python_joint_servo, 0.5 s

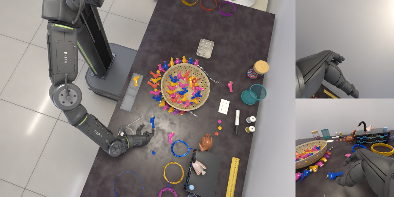R joints 18 63 -57 50 -6 51 120, 428 -454 805, 7 76 -64, 100 -10 -1, 23, tips 13 15 105, 13 63 106, 5 37 62, -8 34 56, -18 33 50. L joints 52 16 -45 132 6 -69 137, 478 -65 1326, 33 -94 12, -94 -33 4, 81, tips 13 10 103, 18 -89 104, 3 -89 105, -11 -90 102, -24 -88 86. Torso joints 799. Camera 463 -578 1756, -8 27 -96, 95 32 1
right.servo_j([0.309, 1.106, -0.988, 0.873, -0.109, 0.882, 2.095])
right.gripper.move(0.023)
right.move_thumb(0.013, 0.015, 0.105)
right.move_index(0.013, 0.063, 0.106)
right.move_middle(0.005, 0.037, 0.062)
right.move_ring(-0.008, 0.034, 0.056)
right.move_little(-0.018, 0.033, 0.050)
left.servo_j([0.908, 0.276, -0.782, 2.312, 0.096, -1.197, 2.399])
left.gripper.move(0.081)
left.move_thumb(0.013, 0.010, 0.103)
left.move_index(0.018, -0.089, 0.104)
left.move_middle(0.003, -0.089, 0.105)
left.move_ring(-0.011, -0.090, 0.102)
left.move_little(-0.024, -0.088, 0.086)
torso.move(0.799)

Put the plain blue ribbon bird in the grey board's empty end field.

right.servo_j([0.283, 1.108, -0.981, 0.944, -0.102, 0.797, 2.071])
right.move_index(0.013, 0.064, 0.106)
right.move_middle(0.005, 0.037, 0.063)
left.servo_j([0.908, 0.276, -0.782, 2.311, 0.097, -1.196, 2.399])
